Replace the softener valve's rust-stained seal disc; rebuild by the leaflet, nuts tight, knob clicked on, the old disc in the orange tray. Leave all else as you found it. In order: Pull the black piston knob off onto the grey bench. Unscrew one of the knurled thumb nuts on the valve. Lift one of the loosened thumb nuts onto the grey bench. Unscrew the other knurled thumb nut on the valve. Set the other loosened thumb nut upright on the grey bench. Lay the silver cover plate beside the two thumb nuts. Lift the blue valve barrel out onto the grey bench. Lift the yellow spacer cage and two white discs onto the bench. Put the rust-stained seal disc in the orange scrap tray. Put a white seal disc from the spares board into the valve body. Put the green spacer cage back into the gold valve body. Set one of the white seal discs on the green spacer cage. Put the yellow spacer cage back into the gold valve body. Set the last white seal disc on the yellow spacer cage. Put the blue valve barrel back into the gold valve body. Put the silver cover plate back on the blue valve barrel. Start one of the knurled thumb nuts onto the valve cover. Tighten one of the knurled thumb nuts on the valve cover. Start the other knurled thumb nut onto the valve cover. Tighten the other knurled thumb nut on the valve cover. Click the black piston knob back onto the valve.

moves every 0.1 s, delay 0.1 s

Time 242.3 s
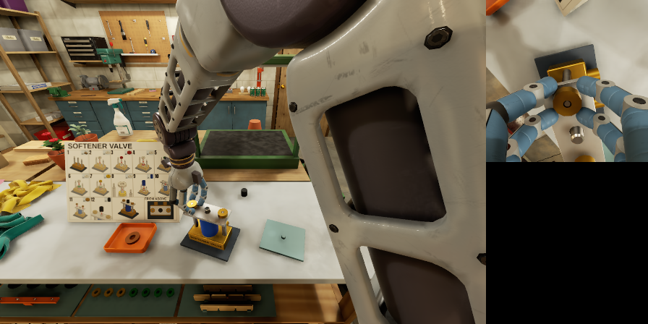C533 R460601347500600500532500595019t519483646i518518647m482517647r482482646e511487287

R500500500500439500500
R501500500501440500500
R500500500501440500500
R500499500500439500500
R500500500500439499500
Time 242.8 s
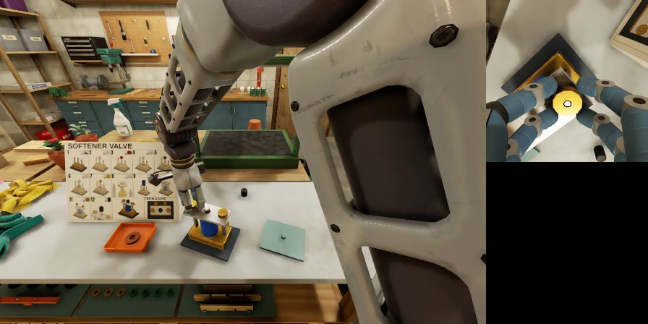C533 R460600347500600500430500571019t519483646i518518647m482517647r482482646e511487287

R500500500500439499500
R500500500500440500500
R500500500500440500500
R500500500501439500500
R499500500501439500500
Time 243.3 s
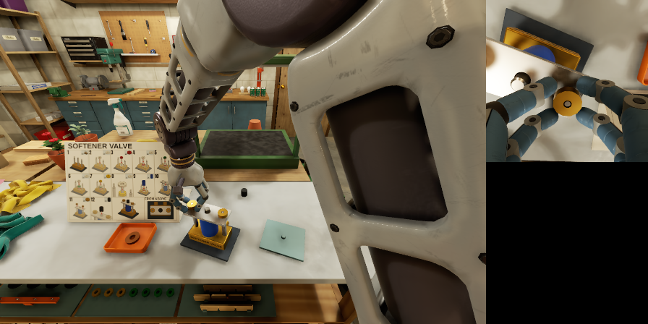C533 R460600347500600500405500470019t519483646i518518647m482517647r482482646e511487287

R500500500500440500500
R500500500500440499500
R500500500501439499500
R500500500501439500500
R500500500500443500500
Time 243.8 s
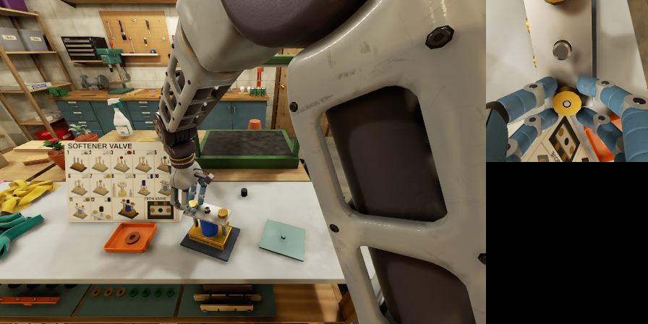C533 R460601347500600500483500401019t519483646i518518647m482517647r482482646e511487287

R500500500500464500500
R500500500500486500500
hold
hold
R500500500500501500500t500501500i500498500m500498500r500501500
